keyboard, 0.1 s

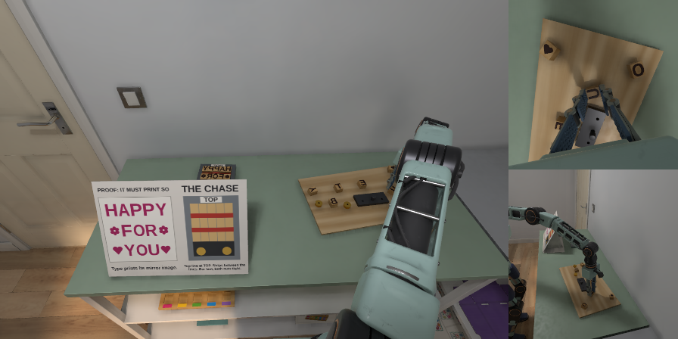R 539 720 626, 6 100 8, 65 2 -76, 29. Base. Camera 1567, 0 71 71, 100 0 0

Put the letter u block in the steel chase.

> r6 x7
